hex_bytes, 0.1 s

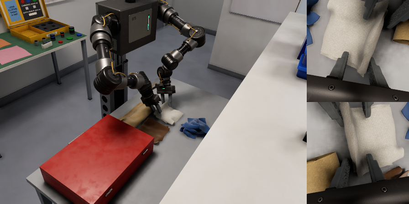R 84 908 1118, 46 89 2, 74 -37 -56, 36. L 148 908 1183, 14 88 -46, -80 37 47, 40. Base. Camera 941, 4 60 80, 100 -7 0

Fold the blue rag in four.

8038057638228197F4ABB80980175B7E58187ECA3C800800800
